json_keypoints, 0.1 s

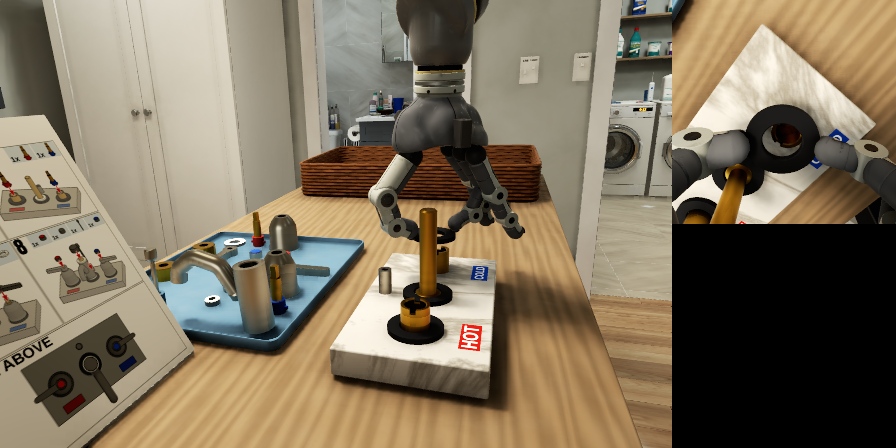R 475 -54 928, 3 -3 -100, -73 -68 0, 46, tips 0 -37 159, 30 101 173, 0 32 160, -30 105 172. Base. Camera 327 537 1117, 43 -86 -28, -90 -43 -5
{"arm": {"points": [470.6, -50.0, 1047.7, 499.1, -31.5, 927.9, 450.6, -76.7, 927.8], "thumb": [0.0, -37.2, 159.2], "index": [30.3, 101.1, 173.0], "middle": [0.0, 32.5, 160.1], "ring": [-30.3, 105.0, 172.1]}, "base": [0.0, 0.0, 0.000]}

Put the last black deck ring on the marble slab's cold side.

{"arm": {"points": [466.0, -51.7, 1041.1, 488.3, -38.6, 921.2, 450.5, -73.2, 921.3], "thumb": [0.0, -34.1, 157.9], "index": [30.3, 100.8, 173.2], "middle": [0.0, 27.4, 158.4], "ring": [-30.3, 110.9, 167.6]}, "base": [0.1, 0.0, 0.000]}
